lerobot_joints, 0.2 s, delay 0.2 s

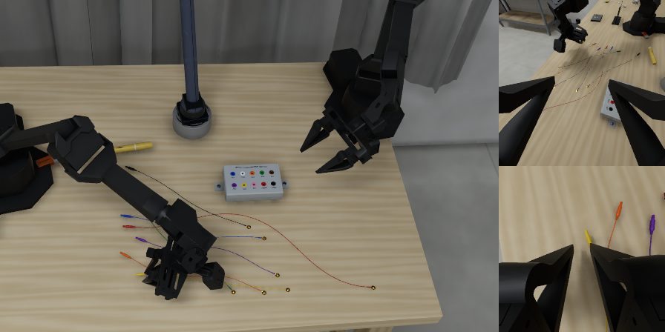R joints 42 47 60 -13 104 -23, 421 -208 33, -22 -50 -83, -91 42 -1, 20. L joints 27 -15 126 67 46 84, 328 179 217, 18 -84 -52, -98 -15 -9, 66. Camera 1126 -338 1402, -55 25 -80, 30 95 9
{"right_j1.pos": 41.9, "right_j2.pos": 46.8, "right_j3.pos": 60.1, "right_j4.pos": -13.4, "right_j5.pos": 103.8, "right_j6.pos": -22.6, "right_grip.pos": 30, "left_j1.pos": 27.5, "left_j2.pos": -14.6, "left_j3.pos": 126.1, "left_j4.pos": 66.7, "left_j5.pos": 45.9, "left_j6.pos": 83.6, "left_grip.pos": 100}

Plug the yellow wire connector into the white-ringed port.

{"right_j1.pos": 41.9, "right_j2.pos": 46.8, "right_j3.pos": 60.7, "right_j4.pos": -13.2, "right_j5.pos": 103.0, "right_j6.pos": -22.6, "right_grip.pos": 30, "left_j1.pos": 27.5, "left_j2.pos": -14.6, "left_j3.pos": 126.1, "left_j4.pos": 66.7, "left_j5.pos": 45.9, "left_j6.pos": 83.6, "left_grip.pos": 100}
